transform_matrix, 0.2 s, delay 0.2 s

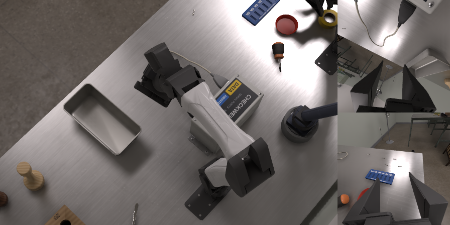R 275 -332 115, 87 27 -40, 35 -93 13, 75. L 323 226 159, 50 -10 -86, -19 96 -22, 52. Camera -68 679 1558, 23 -27 -93, -74 -68 2
right matrix: 0.339 0.348 0.874 0.275 0.250 -0.929 0.273 -0.332 0.907 0.126 -0.402 0.115; gripper: 0.075
left matrix: -0.846 -0.193 0.497 0.323 -0.275 0.957 -0.098 0.226 -0.456 -0.219 -0.862 0.159; gripper: 0.052

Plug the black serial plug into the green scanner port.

done
